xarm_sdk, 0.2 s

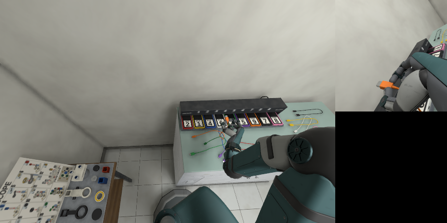R 406 376 228, 16 98 -9, 99 -16 0, 4, tips 19 34 107, 18 60 108, 7 45 63. Base. Head 60 55. Camera -24 236 784, 29 50 -82, 87 -50 0
arm.set_servo_cartesian([406.3, 376.3, 228.5, 177.4, -84.8, 83.2])
arm.set_gripper_position(31)
arm.move_thumb(18.6, 33.8, 107.2)
arm.move_index(18.3, 60.0, 108.2)
arm.move_middle(6.6, 44.6, 63.0)
base.move(0.0, 0.0, 0.0)
head.move(60.1, 55.0)

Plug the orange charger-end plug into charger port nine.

arm.set_servo_cartesian([410.2, 370.9, 286.4, -0.5, -84.4, 260.6])
arm.set_gripper_position(0)
arm.move_thumb(20.3, 54.4, 93.7)
arm.move_index(22.9, 39.7, 94.0)
arm.move_middle(6.6, 43.8, 63.6)
